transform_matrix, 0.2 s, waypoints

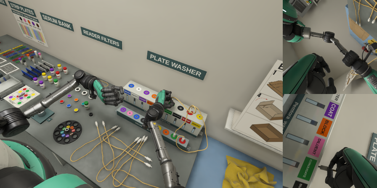R 671 -194 155, 76 -58 -29, 62 77 10, 0, tips 17 40 106, 19 55 109, 6 45 63, -10 43 56, -22 42 51. L 460 -36 280, 54 -84 10, 84 54 0, 6, tips 17 -32 106, 18 -62 108, 6 -44 74, -10 -40 66, -21 -39 59. Base. Camera 77 -306 754, 63 32 -70, 51 -86 7
right matrix: -0.166 0.624 0.763 0.671 0.260 0.774 -0.577 -0.194 -0.951 0.103 -0.291 0.155; gripper: 0.000; thumb: 0.017 0.040 0.106; index: 0.019 0.055 0.109; middle: 0.006 0.045 0.063; ring: -0.010 0.043 0.056; little: -0.022 0.042 0.051
left matrix: 0.053 0.840 0.540 0.460 -0.084 0.543 -0.836 -0.036 -0.995 -0.001 0.100 0.280; gripper: 0.006; thumb: 0.017 -0.032 0.106; index: 0.018 -0.062 0.108; middle: 0.006 -0.044 0.074; ring: -0.010 -0.040 0.066; little: -0.021 -0.039 0.059
base: 0.000 0.000 0.000

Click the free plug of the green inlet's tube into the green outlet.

right matrix: -0.176 0.628 0.758 0.672 0.258 0.773 -0.580 -0.196 -0.950 0.094 -0.298 0.157; thumb: 0.021 0.058 0.094; index: 0.023 0.037 0.096; ring: -0.011 0.043 0.056; little: -0.021 0.041 0.051
left matrix: 0.050 0.840 0.540 0.462 -0.092 0.542 -0.835 -0.037 -0.995 -0.008 0.104 0.279; thumb: 0.018 -0.032 0.106; index: 0.018 -0.062 0.107; ring: -0.010 -0.039 0.066
